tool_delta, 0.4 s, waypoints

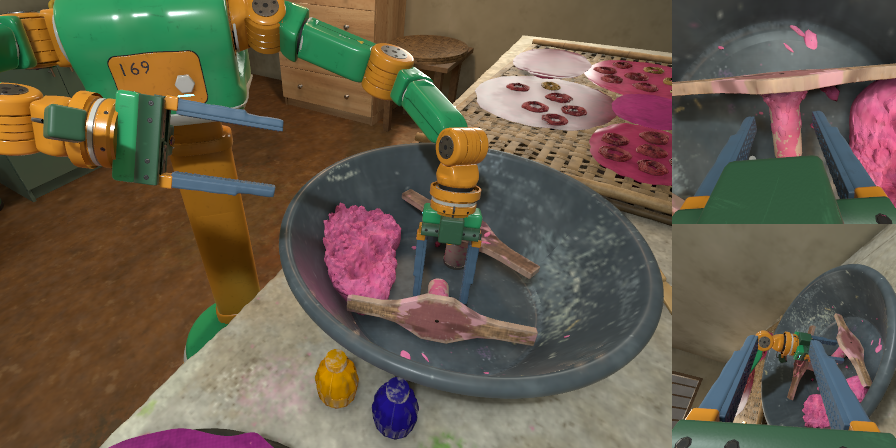R -74 202 361, 97 24 8, -18 88 -45, 54. L 154 485 430, -6 95 -31, -97 2 24, 60. Camera 537, -1 63 78, 100 2 0

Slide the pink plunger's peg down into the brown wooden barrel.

L499500530500500500500
